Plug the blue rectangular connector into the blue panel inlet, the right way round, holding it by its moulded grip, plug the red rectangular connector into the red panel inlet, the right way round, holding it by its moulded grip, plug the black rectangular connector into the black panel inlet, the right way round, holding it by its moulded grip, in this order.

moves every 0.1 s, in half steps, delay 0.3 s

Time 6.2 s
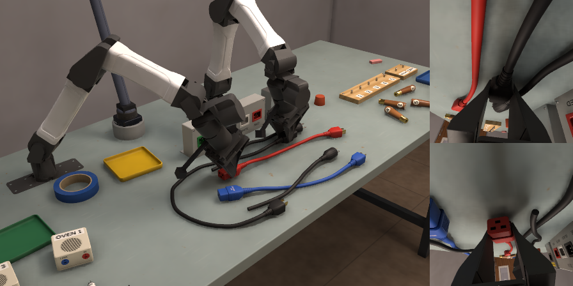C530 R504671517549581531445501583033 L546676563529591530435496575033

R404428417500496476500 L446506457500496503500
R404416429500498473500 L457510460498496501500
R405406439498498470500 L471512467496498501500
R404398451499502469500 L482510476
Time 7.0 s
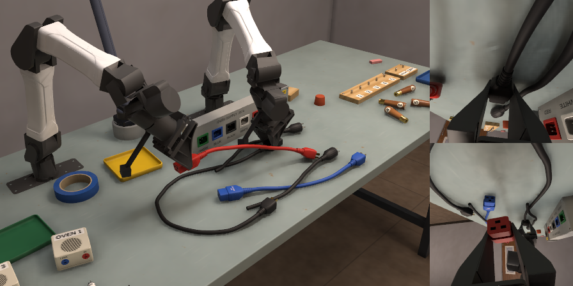C530 R475647490566571524453514587033 L535676553529591531435495576033

R418376494515542487500 L481444521510498505500
R430374505519548489500 L479420521
R438382511526552491500 L479406518509500508500
R451402516537556491500 L476400503507506508500
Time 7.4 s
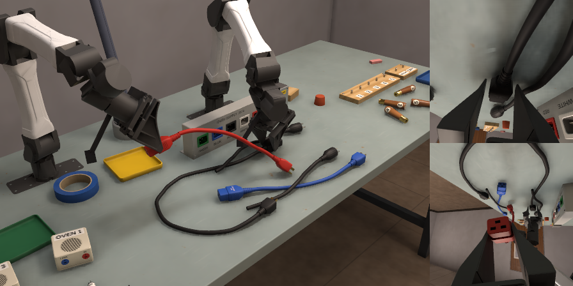C530 R461630483577563514467521592033 L534674553528591531435494576047

R462426523552558492500 L473406481502514509500
R471450528563560493500 L463426448495528510500
R479466531570562495500 L454448413489540509500
R482472534573562495500 L445474381485550510500
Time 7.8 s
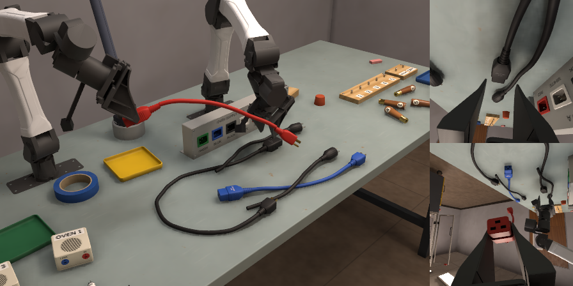C530 R453612483582557500490514598033 L533661552529591531436494576047

R485478534575562495500 L441492358479556510503
R485480534574562494500 L437500351477560510500
R486482533573560492500 L434502348477562510500
R487482530569558491500 L431500351477560510500
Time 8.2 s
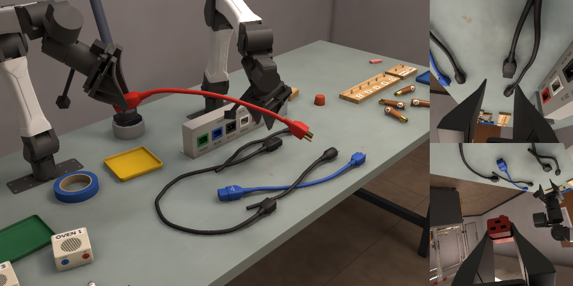C530 R449607487583556494517485597033 L527653538531593520450498587048

R490482525562552492500 L432498358479558510500
R492484518546540492500 L432504376485546513500
R495486512530528492500 L438516398493532517503
L450538427500508521500
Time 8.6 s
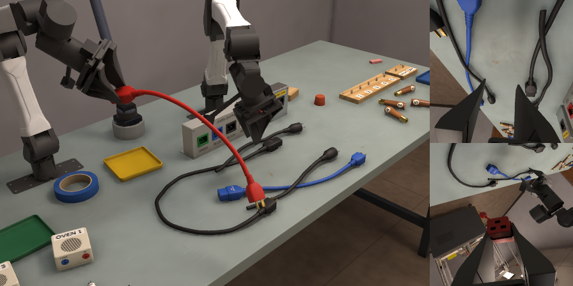C530 R446605491581557490541455580033 L518652516531595500476508597050

R500492503 L462554456507488523500
L476560481511480522500
L488552495510478518500
L493534501508484512500
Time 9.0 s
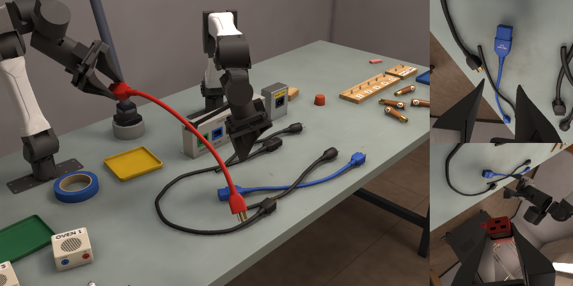C530 R445604494581558488550443565033 L510655499525596489490514599053

hold
hold
hold
hold
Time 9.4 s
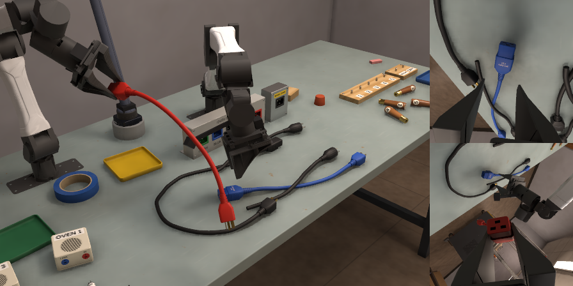C530 R445604494581558488551442563033 L509662497518598495481509598053

hold
hold
hold
hold
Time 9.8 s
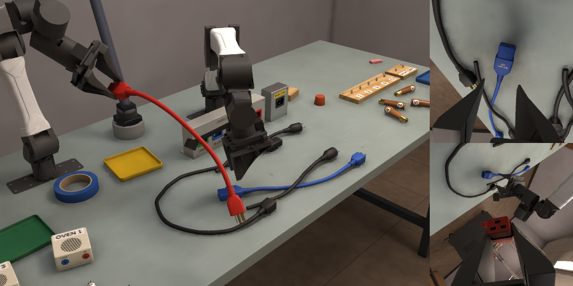C530 R445604494581558488551442563033 L509662497518598495480508598053

hold
hold
hold
hold
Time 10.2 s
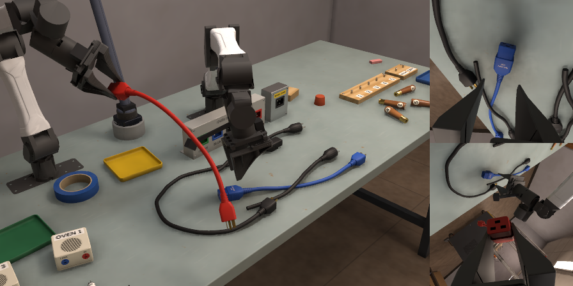C530 R445604494581558488551442563033 L509662497518598495480508598053

hold
hold
hold
hold
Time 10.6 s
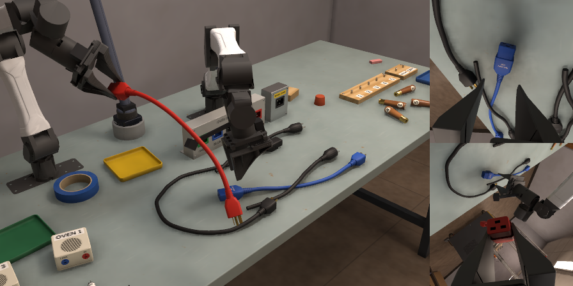C530 R445604494581558488551442563033 L509662497518598495480508598053

hold
hold
hold
hold
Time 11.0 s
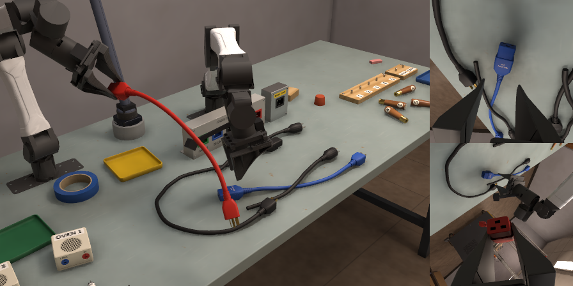C530 R445604494581558488551442563033 L509662497518598495480508598053

hold
hold
hold
L498512489496498501500
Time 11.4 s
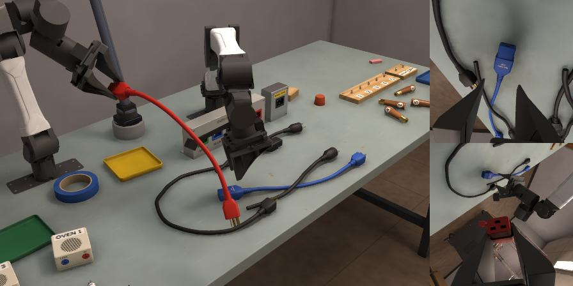C530 R445604494581558488551442563033 L509662497518598495480508598053

L500524476491498502500
L499542472490496501500
L498554467
L496562474493498501500
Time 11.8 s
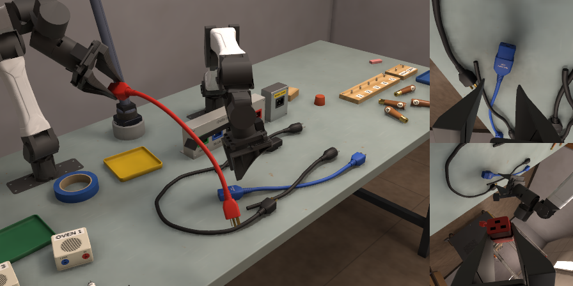C530 R445604494581558488551442563033 L509663497518598496480508598053

L497560479
L497550487498498501500
L496538493
L498524494500498500500
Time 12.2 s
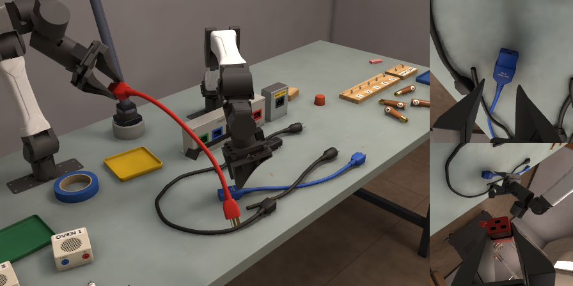C530 R445604494581558488551442563033 L508670495518598495479509597053

hold
hold
hold
L496504495
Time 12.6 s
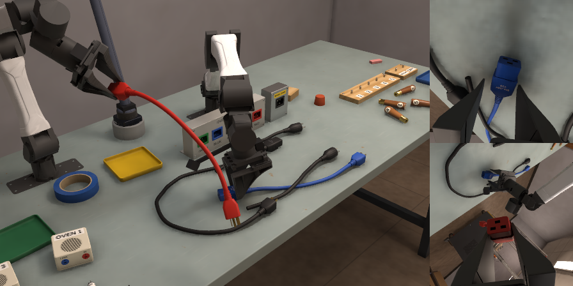C530 R445604494581558488551442563033 L508676495518598495479508597053

L495506497498500501500
L493506498
hold
L496504498
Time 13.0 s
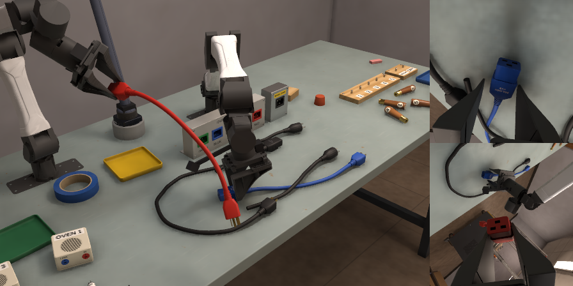C530 R445604494581558488551442563033 L508676495518598496479508598053

hold
L496504498500500500460
L496504498501500502460
L496504495500500500460
L497504497500498500490
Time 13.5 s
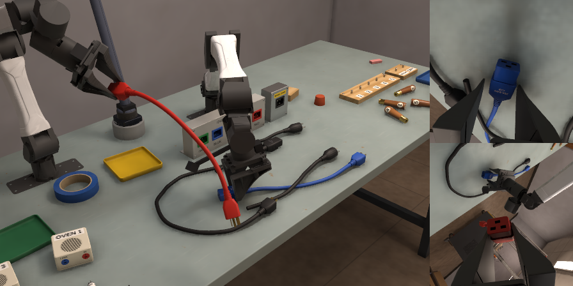C530 R445604494581558488551442563033 L508677495518598495479508598053

L496504498500498500490
L497504500498498501490
hold
hold
hold
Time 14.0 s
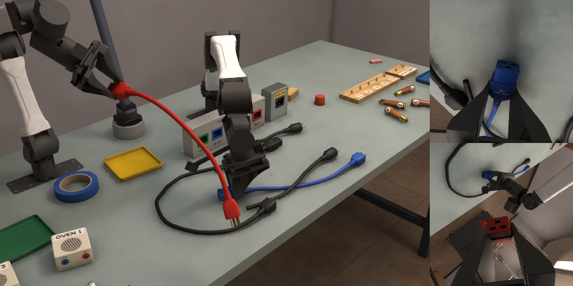C530 R445604494581558488551442563033 L507677495518598496480508598034

L497504497501500502500
hold
hold
hold
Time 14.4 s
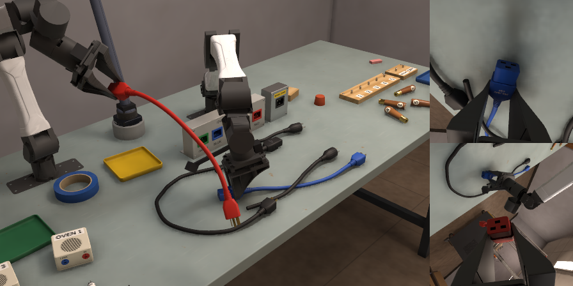C530 R445604494581558488551442563033 L507677495518598495479508597034

L491494492496498501500
L481486487490498501500
L459480480486500499500
L435474477485504497500
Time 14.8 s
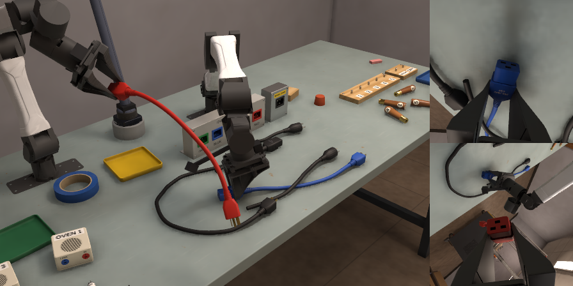C530 R445604494581558488551442563033 L507677495518598496479508598034

L417472484485518497500
L412470502490534498500
L425466536497550500500
L444462567504566502500
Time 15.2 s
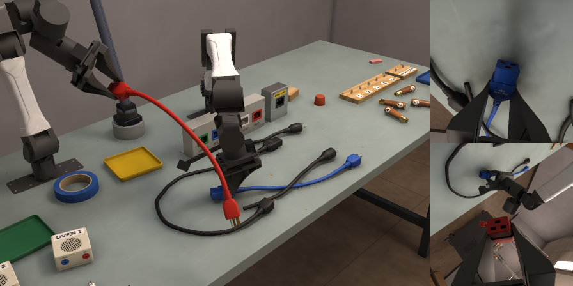C530 R445604494581558488551442563033 L499674494518598491483512598034

L469460593508576501500
L495464607510582499500
L517470615509584498500
L534478616507586496500
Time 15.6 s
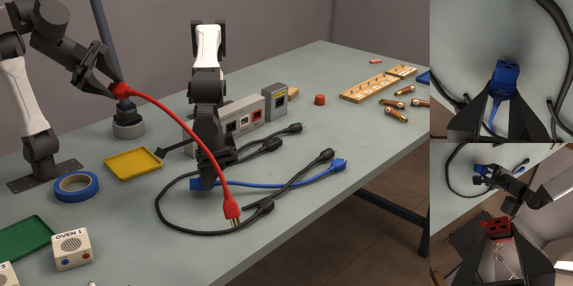C530 R445604494581558488551442563033 L489670502515598489506510599034

L548486610503586495500
L557492602500584494500
L564496595496580495500
L566500588493574498500
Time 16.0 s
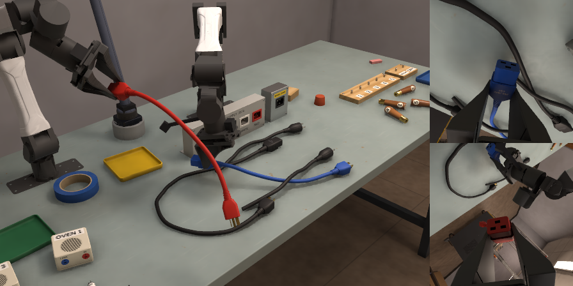C530 R445604494581558488551442563033 L494666524512599491544502590034

L561502579492562499500
L549504569492552499500
L532504549494536500500
L516504531
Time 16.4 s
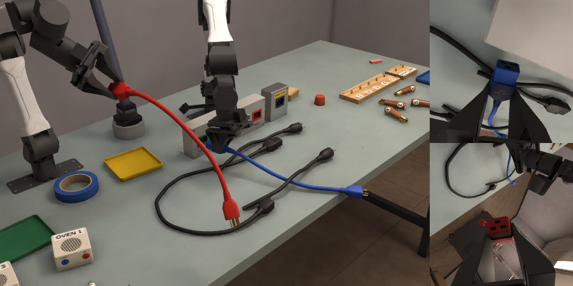C530 R445604494581558488551442563033 L502666538510599489566501575034

L505502515496514501500
hold
L497498500497504503500
hold
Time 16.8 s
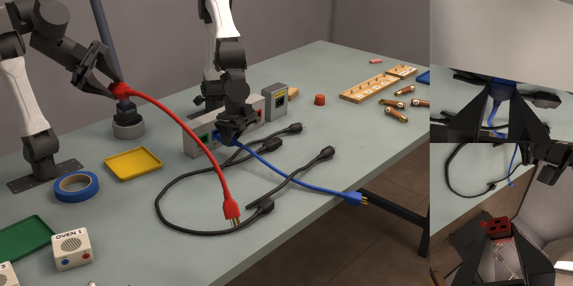C530 R445604494581558488551442563033 L506667546510599487576501565034

hold
hold
hold
hold
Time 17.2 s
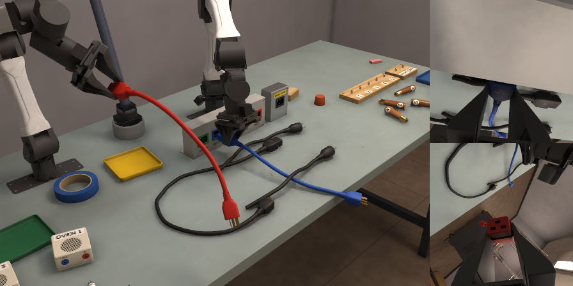C530 R445604494581558488551442563033 L507667546510599486576501565034

L494498500
L491498502
L488498508500506503500
L485498510
L484500512500506503500
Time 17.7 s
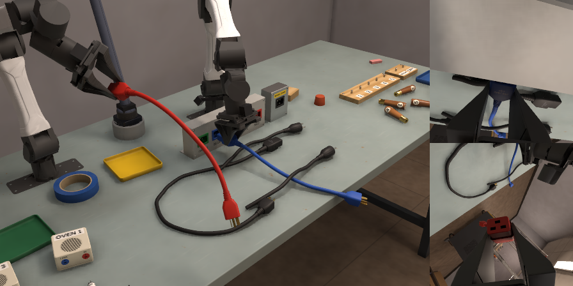C530 R445604494581558488551442563033 L506667546510599486576501565034

L482500513500506503500
L480498517501506504500
L474498534509506508500
L466498553519504513500
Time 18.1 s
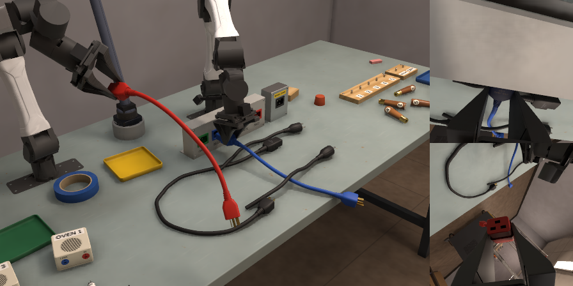C530 R445604494581558488551442563033 L505667547509599487577501564034

L461496574529504518500
L454494585534502521500
L466496559522502516500
L480496528511502509500
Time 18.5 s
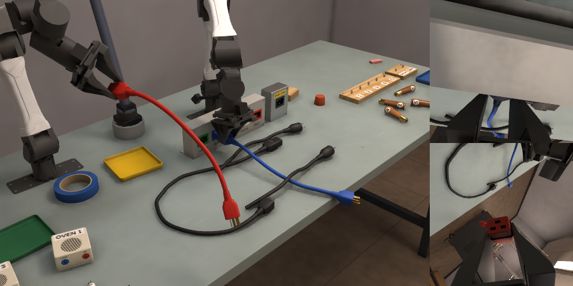C530 R445604494581558488551442563033 L504667549509599486578501562034

L483496520508502509500
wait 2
L488496516505502506500
L490496519505502503500
L477494549515502508500
L463494582529502515500
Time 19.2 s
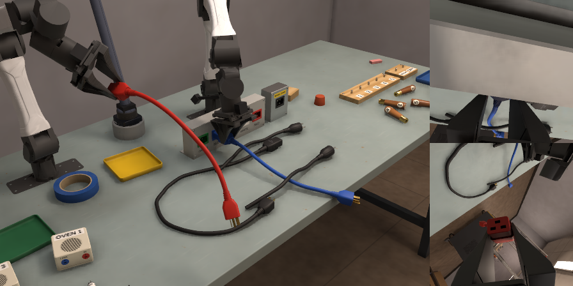C530 R445604494581558488551442563033 L504667548510598486578501563034

L454494603540502521500
L451496617548502525500
L448498617549504526500
L446500615
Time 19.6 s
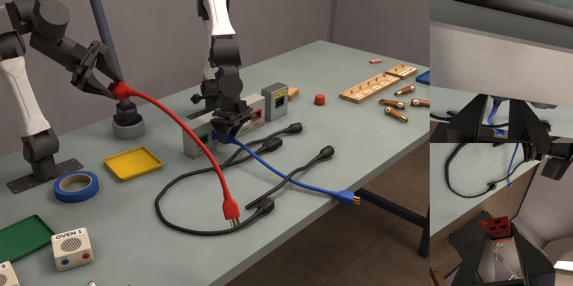C530 R445604494581558488551442563033 L504667549512598483578501563034

L444496612
L444494612
L447492612
L450492607548506527500
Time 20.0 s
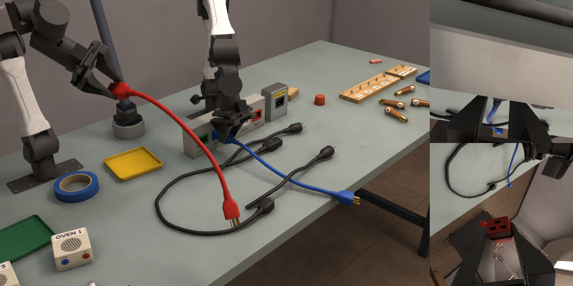C530 R445604494581558488551442563033 L503667549512598484577501564034

L465496575531504521500
L480500541516504512500
L483500533513506512500
L483500533514506509500
hold
